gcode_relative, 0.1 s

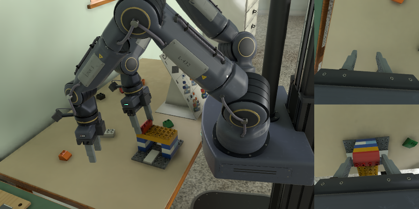R 374 58 101, -19 6 -98, -28 -96 0, 73. L 503 199 80, 0 0 -100, 9 -100 0, 47. Base. Camera 141 846 639, 20 -85 -49, -98 -18 -7

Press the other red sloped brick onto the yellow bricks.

T1 G91 G1 X0.0 Y0.1 Z1.2
